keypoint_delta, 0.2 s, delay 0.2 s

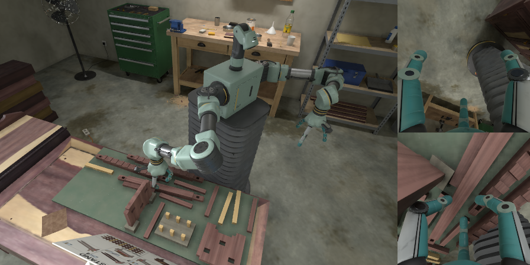R -167 896 637, 0 100 0, 25 0 97, 51, tips 0 -34 147, 29 17 147, -29 17 147. L 572 741 812, 0 100 0, -71 0 -70, 142, tips 0 82 147, 71 -41 147, -71 -41 147. Base. Camera 969, 2 67 74, 100 -3 0

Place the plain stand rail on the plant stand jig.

R500528503495495486500502493t500500500i500500500m500500500 L500500500500500500500500500 B500500500
